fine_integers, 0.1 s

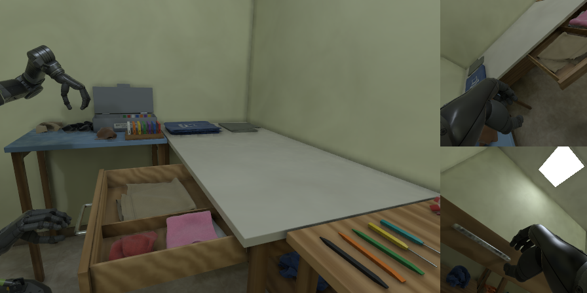R 386 -242 737, 94 -1 -34, 34 0 94, 37, tips 15 21 124, 21 73 126, 4 73 126, -13 73 122, -27 75 109. L 378 271 1004, 0 0 -100, -100 9 0, 31, tips 15 -24 124, 21 -70 125, 4 -70 126, -12 -70 122, -28 -72 109. Base. Camera 549 -936 1139, 36 89 -26, 93 -37 4
38564,-24239,73693,14676,14577,10183,3742,1480,2071,12426,2108,7325,12583,431,7301,12561,-1251,7343,12166,-2724,7532,10931,37847,27075,100441,-21155,23188,-9,3147,1529,-2362,12439,2097,-7003,12539,426,-7014,12568,-1245,-7044,12158,-2751,-7225,10906,0,0,0

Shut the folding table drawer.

38753,-21853,73770,14668,14599,10195,3717,1495,2108,12428,2105,7280,12581,434,7306,12558,-1248,7347,12162,-2723,7547,10931,37878,27094,100425,-21156,23189,5,3154,1522,-2321,12436,2102,-7054,12550,429,-7011,12571,-1224,-7014,12152,-2766,-7233,10917,-3,4,-2
